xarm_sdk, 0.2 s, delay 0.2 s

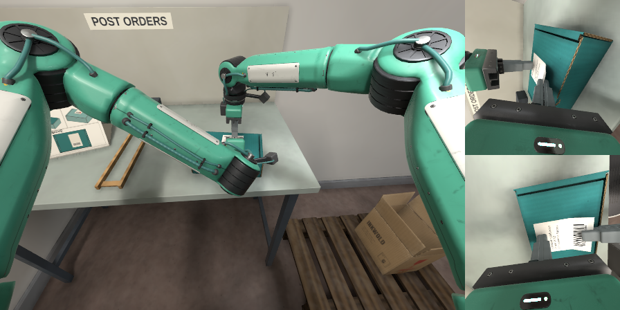R 684 4 90, 0 0 -100, -100 5 0, 0. L 593 12 86, 89 8 -44, -45 2 -89, 0. Base. Head 1 41. Camera 141 1 465, 75 1 -66, 2 -100 0
right.set_servo_cartesian([683.7, 4.3, 89.6, -179.9, -0.3, -93.1])
right.set_gripper_position(0)
left.set_servo_cartesian([593.2, 11.5, 86.3, -116.3, 3.3, -86.5])
left.set_gripper_position(2)
base.move(0.0, 0.0, 0.0)
head.move(1.1, 41.1)

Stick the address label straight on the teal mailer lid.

right.set_servo_cartesian([683.2, 3.9, 76.8, -179.8, -0.2, -93.0])
left.set_servo_cartesian([592.8, 11.6, 87.8, -116.4, 3.3, -86.5])
left.set_gripper_position(110)
